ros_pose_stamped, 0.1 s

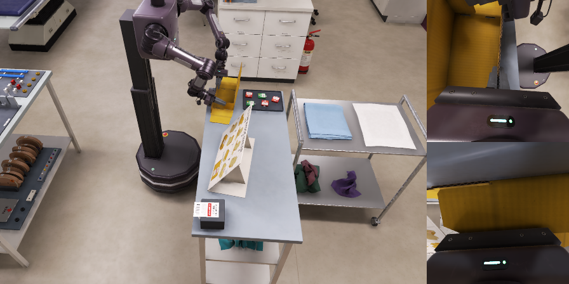R 429 -56 870, 93 -5 -35, 5 100 0, 2. L 367 110 865, -3 -53 -85, -100 5 0, 3. Base. Camera 577 -1607 2181, -9 68 -73, 99 15 1
right_pose: {position: {x: 0.4290, y: -0.0561, z: 0.8701}, orientation: {x: 0.023, y: 0.823, z: -0.013, w: 0.568}}
right_gripper: {position: 0.0019}
left_pose: {position: {x: 0.3666, y: 0.1103, z: 0.8652}, orientation: {x: 0.660, y: -0.698, z: 0.193, w: 0.200}}
left_gripper: {position: 0.0027}
base: {forward: 0.0000, left: 0.0000, turn_left: 0.000}

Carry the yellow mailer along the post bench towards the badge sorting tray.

right_pose: {position: {x: 0.4290, y: -0.0561, z: 0.8685}, orientation: {x: 0.023, y: 0.824, z: -0.014, w: 0.566}}
right_gripper: {position: 0.0008}
left_pose: {position: {x: 0.3667, y: 0.1104, z: 0.8645}, orientation: {x: 0.661, y: -0.698, z: 0.189, w: 0.201}}
left_gripper: {position: 0.0147}
